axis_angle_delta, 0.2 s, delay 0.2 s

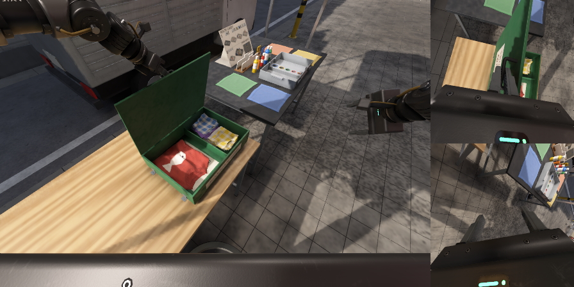R 508 -451 1180, 60 -3 -80, 80 7 60, 79. L 716 191 1218, 48 -37 -79, -61 -79 0, 8. Base. Head 0 52. Camera 124 0 1541, 62 0 -79, 0 -100 0

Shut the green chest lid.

right position: 0.1 0.0 -0.1
left position: -3.5 -5.0 -1.2; rotation: -0.33 -0.26 0.91 1.5; gripper: 0.0
base: 0.0 0.0 0.0
